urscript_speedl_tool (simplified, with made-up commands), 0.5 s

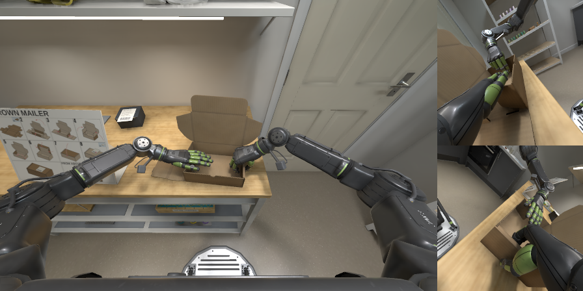R 89 539 343, -9 100 2, -99 -9 -8, 13, tips 19 25 125, 22 53 122, 6 53 122, -10 46 59, -22 43 49. L -121 554 338, 37 92 -13, -93 36 -11, 28, tips 51 -106 74, 27 -144 97, 5 -153 102, -18 -145 97, -40 -123 85. Base. Head 0 48. Camera 1423, 0 74 67, 100 0 0

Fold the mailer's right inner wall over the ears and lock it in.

right: speedl(in_tool([-0.004, 0.003, -0.033, 0.00, 0.00, 0.00]), a=5)
right: rq_move(255)
right: set_thumb([0.000, 0.000, 0.000])
right: set_index([0.000, 0.000, 0.000])
right: set_middle([0.000, 0.000, 0.000])
right: set_ring([0.000, 0.000, 0.000])
right: set_little([0.000, 0.000, 0.000])
left: speedl(in_tool([0.004, -0.017, -0.047, 0.00, 0.00, 0.00]), a=5)
left: rq_move(178)
left: set_thumb([0.007, 0.004, 0.000])
left: set_index([0.000, 0.000, 0.000])
left: set_middle([0.000, 0.000, 0.000])
left: set_ring([0.000, 0.000, 0.000])
left: set_little([0.000, 0.000, 0.000])
set_base([0.000, 0.000, 0.000])
set_head([0.00, 0.00])
